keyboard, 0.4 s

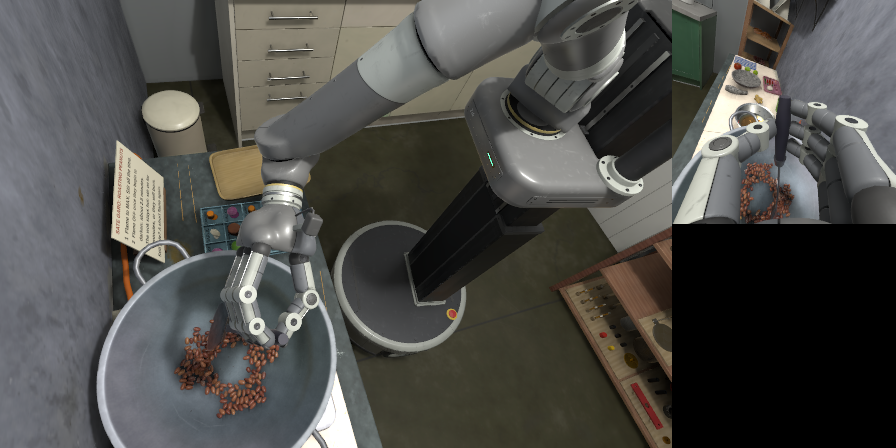R 1 526 121, -1 28 -96, -91 -39 -10, 10, tips 0 -19 176, 30 15 177, 0 14 177, -30 13 177. Base. Camera 950, 16 86 49, 98 -18 0

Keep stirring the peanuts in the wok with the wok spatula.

> d28 r16 s9 k6 e1 l7 x10
